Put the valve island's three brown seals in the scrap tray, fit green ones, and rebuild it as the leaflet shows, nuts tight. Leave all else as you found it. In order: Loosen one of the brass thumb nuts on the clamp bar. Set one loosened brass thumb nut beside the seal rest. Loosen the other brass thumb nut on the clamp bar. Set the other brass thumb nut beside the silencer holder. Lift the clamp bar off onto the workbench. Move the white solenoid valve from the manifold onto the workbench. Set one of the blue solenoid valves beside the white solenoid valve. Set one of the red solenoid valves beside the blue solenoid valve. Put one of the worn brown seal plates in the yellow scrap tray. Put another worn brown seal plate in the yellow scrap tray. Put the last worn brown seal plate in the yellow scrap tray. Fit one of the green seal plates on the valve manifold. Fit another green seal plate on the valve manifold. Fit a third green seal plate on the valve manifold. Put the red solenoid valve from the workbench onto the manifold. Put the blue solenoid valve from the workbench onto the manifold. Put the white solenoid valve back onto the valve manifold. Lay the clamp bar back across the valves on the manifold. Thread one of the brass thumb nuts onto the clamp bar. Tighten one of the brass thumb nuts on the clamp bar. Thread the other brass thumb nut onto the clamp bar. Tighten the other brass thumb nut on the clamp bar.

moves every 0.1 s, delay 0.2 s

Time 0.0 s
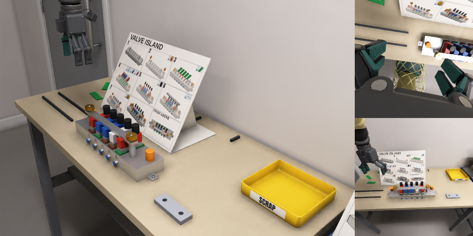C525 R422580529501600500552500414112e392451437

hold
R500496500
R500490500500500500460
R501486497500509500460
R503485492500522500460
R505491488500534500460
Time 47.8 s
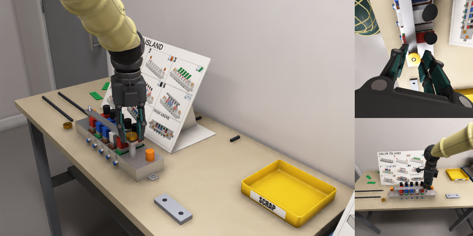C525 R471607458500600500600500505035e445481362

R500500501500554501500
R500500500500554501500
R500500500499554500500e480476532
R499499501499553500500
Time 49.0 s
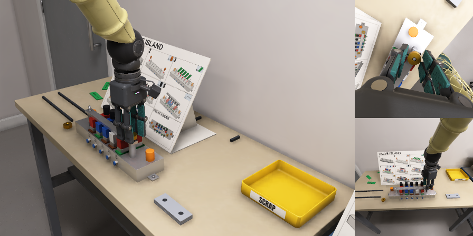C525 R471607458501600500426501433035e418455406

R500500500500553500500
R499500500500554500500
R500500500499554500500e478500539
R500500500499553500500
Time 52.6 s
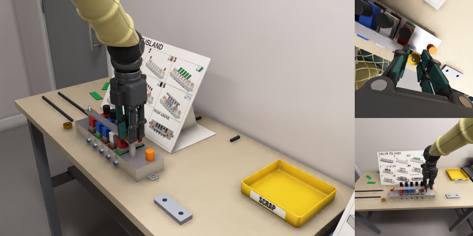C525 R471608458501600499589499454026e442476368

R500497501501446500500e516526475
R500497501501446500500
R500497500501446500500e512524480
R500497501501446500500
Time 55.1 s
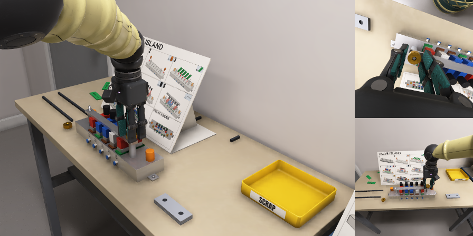C525 R471607458501600500453500588035e455503348

R499499501500552501500e494485508
R499500500500553501500
R500500500500553500500e492483510
R500499501500553500500
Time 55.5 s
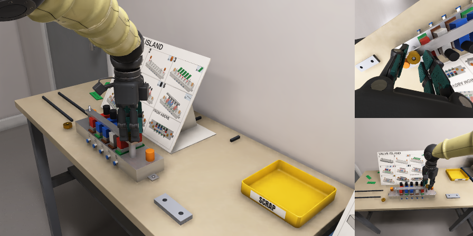C525 R471607458500600500530500595035e452496352

R499499501500555500500e491480513
R499499500500554500500
R499500500500554501500e489478516
R500500500500554501500
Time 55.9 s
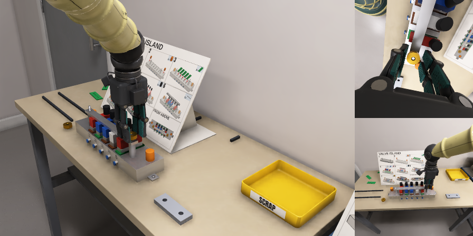C525 R471607458501600500590499544035e448487357

R500500501499554500500e487477520
R499499501499554500500
R499499500500554500500
R500499500500554500500e481475527
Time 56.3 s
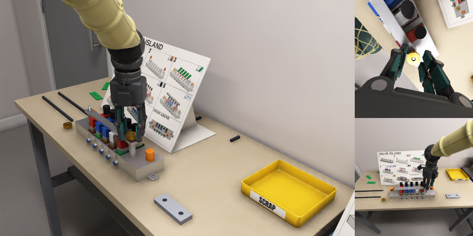C525 R471607459500600500594500465035e442477366

R499500501500553501500
R500500501500554501500e480477531
R500500500500554500500
R499500500500554500500e477478536
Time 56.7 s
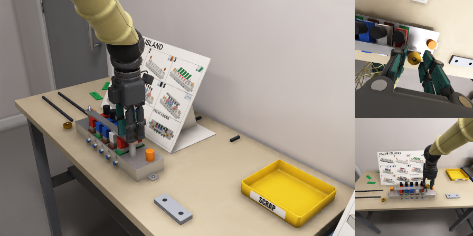C525 R471607458500600500538500408035e434467379

R499499500499554500500
R500500500499554500500e477484538
R500500501500553500500
R499500500500553500500
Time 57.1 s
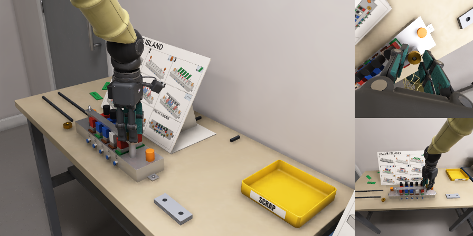C525 R471607458501600500458500409035e424458395

R500500499500553500500
R500500500500553500500e478493537
R500500500500553501500
R500500500500554501500e478498537
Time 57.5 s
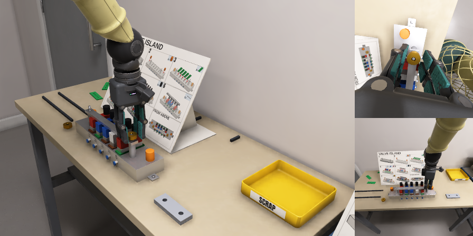C525 R471607458501600500405501467035e414453412

R500500500499554500500e478499538
R499500501499554500500
R499500500500553500500
R500500500500553500500e478506538
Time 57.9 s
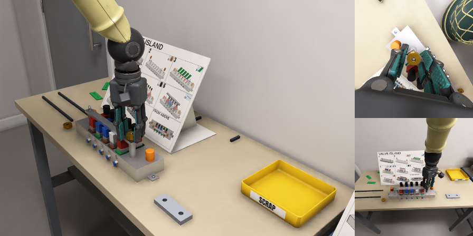C525 R471607458500600500412500547035e405453429

R500500500500538500500
R500500500499515500500
hold
R500500499500500500465
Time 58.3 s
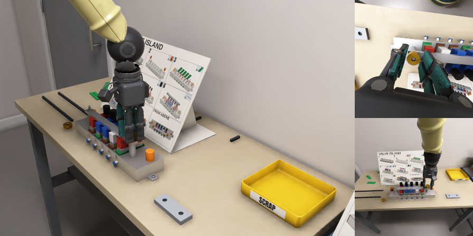C525 R471607459501600500457500590035e398455440

hold
hold
hold
hold
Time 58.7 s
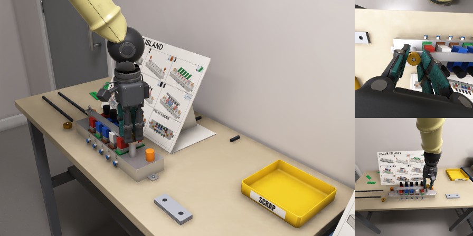C525 R471607458501600500458500591027e398455440

hold
R499499501500477500500
R499499501500454500500e519494466
R499499500501446500500
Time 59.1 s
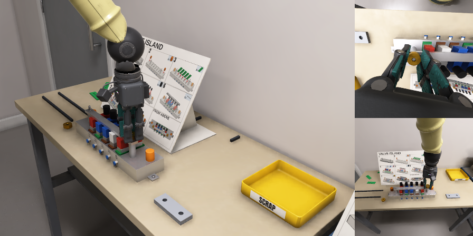C525 R471607458501600500454501589026e399455438

R499499500501445500500
R499499501501446500500e524499458
R499499501501445501500
R499498501501445501500e525503456
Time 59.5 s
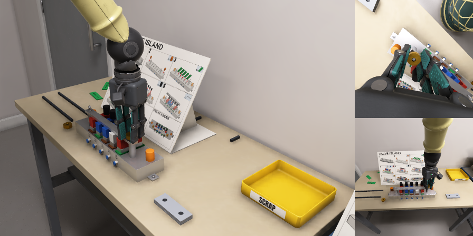C525 R471607458501600499404501529026e408453422

R499498501501446500500
R499498501501446500500e526508456
R499498501501445501500
R499498501501446501500e527514455
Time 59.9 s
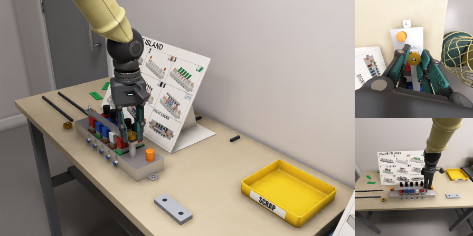C525 R471607458501600499413501450026e418455405

R499498501501446500500
R499498501501446500500e526519457
R499497501501445500500
R499497501501445500500e525524458
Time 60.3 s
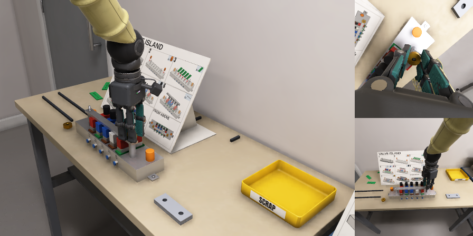C525 R471607458501600500477500403026e429461388

R499497501500446500500
R499497501500446500500e523527464
R500497501501446501500
R500497501501446501500
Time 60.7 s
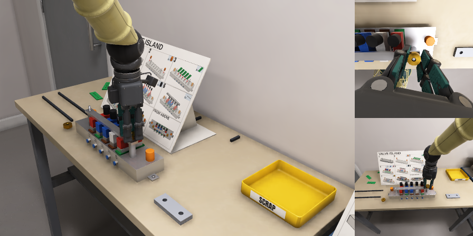C525 R471607458501600499555499417026e438471372

R500497501501446500500e517526473
R500497501501446500500
R500497501501446500500e514525477
R500497501501446499500
